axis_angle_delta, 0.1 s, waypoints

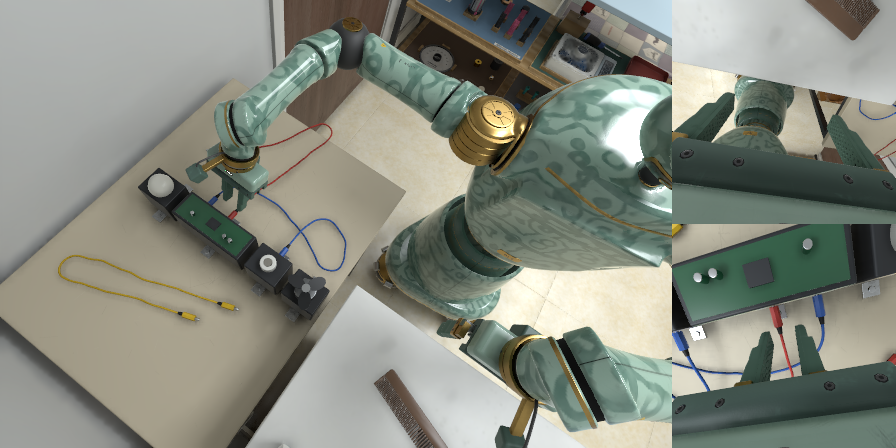R 427 -614 74, 27 -5 -96, -13 -99 1, 27. L 503 -111 242, -14 -1 -99, -12 -99 2, 110. Base. Camera 648 -339 775, -37 -9 -92, -48 87 11

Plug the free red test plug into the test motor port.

right position: -4.1 -3.8 0.6; rotation: 0.02 0.01 -1.00 11.3
left position: 0.1 0.0 0.0; rotation: 0.42 -0.91 -0.02 0.2
base: 0.0 0.0 0.0
